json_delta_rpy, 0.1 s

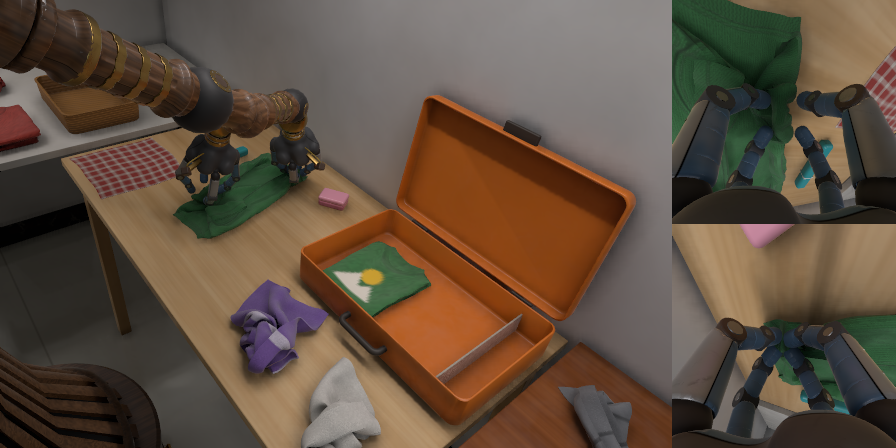R 851 118 36, 28 28 -92, -75 66 -3, 11, tips 0 -16 175, 12 0 173, -2 15 174, -13 -2 173. L 586 160 47, -8 31 -95, -94 30 17, 51, tips 0 35 179, 36 0 179, 0 -35 179, -35 0 179. Base. Camera 101 -931 850, 52 59 -61, 79 -61 8

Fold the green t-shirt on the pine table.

{"right": {"grip": 0.00}, "left": {"position": {"x": 1.5, "y": -1.5, "z": 8.2}, "rotation": {"roll": -0.6, "pitch": -0.1, "yaw": -0.5}, "index": {"index_x": -1.7, "index_y": -0.1, "index_z": -0.3}}}
